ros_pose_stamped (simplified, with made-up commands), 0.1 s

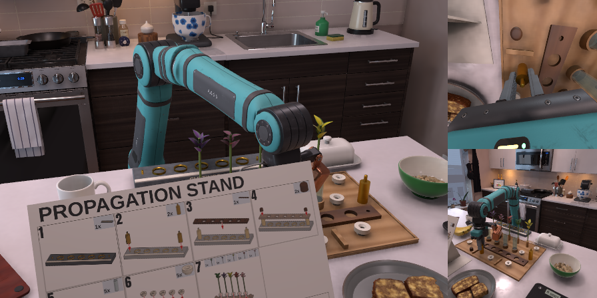R 764 296 54, 0 0 -100, -91 -42 0, 24. Camera 1488 79 582, -90 14 -42, 15 99 -1
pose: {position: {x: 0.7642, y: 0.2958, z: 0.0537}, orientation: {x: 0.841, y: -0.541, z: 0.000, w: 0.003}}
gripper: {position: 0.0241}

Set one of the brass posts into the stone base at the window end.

pose: {position: {x: 0.7636, y: 0.2957, z: 0.0841}, orientation: {x: 0.841, y: -0.541, z: 0.000, w: 0.001}}
gripper: {position: 0.0167}
